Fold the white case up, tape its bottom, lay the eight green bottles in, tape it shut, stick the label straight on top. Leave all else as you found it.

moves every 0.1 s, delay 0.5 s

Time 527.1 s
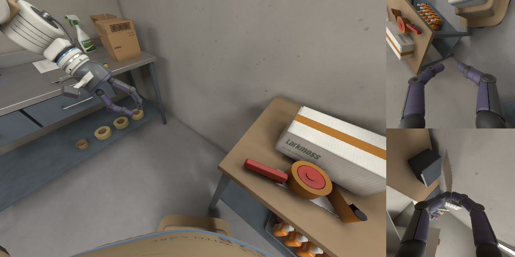C548 R712558286592538505531418548000t500494645i500507646e637567229 L455562325556582494418557507015t500517644i500485644e384516286 E504548

R453489527502478501500 L494492507512517505500e513480496
R451490527502477502500 L494491507512517504500
R450491526502477501500 L494492507512516504500
R450490525502477501500 L494492506512517504500
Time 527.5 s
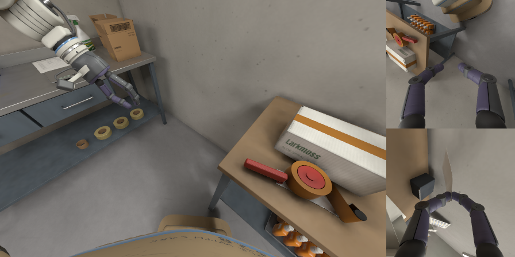C548 R693553298584540536516417554000t500494645i500507646e620583254 L453559329550586496420548537029t500523646i500478647e389505284 E504548

R449489524502477501500 L495492507513517504500
R450490521501479501500 L496492507512516504500
R449490519501481502500 L495492507512517504500
R449490516501487501500 L495491507512517504500
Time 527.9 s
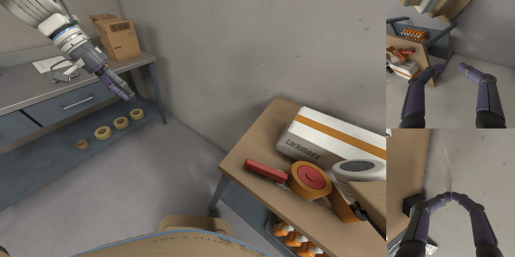C548 R674551309567541562501416554000t500494645i500506646e594572284 L451556332544590499430535562029t500523646i500478647e393498282 E504548

R451490512500494501500e464499501 L496492506512516504500
R457492508e467504498 L496493505510513504500
R468493503500499500500e476505497 L497495503507509503500
R483495501 L499497501504505501500
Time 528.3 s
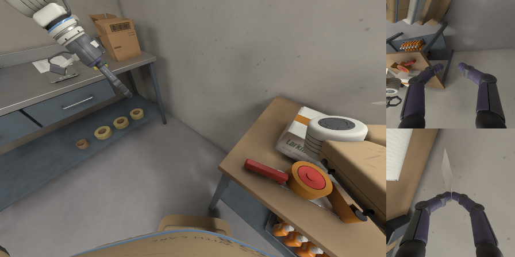C548 R652548319544540581486414550000t500494645i500506646e576556295 L448553336539592505447518583029t500523646i500478647e396494281 E504548

R495498499
R500499499t500505498i500490496
Rt500503499i500494498
hold
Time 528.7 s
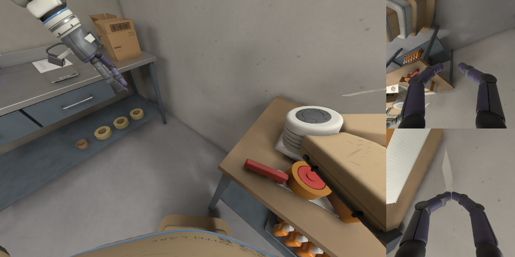C548 R633545324537540584483414548000t500494645i500506646e562556294 L447551339536593511465503594029t500523646i500478647e398492279 E504548

hold
R501499498 L500498498
R502499498 L499498498
hold
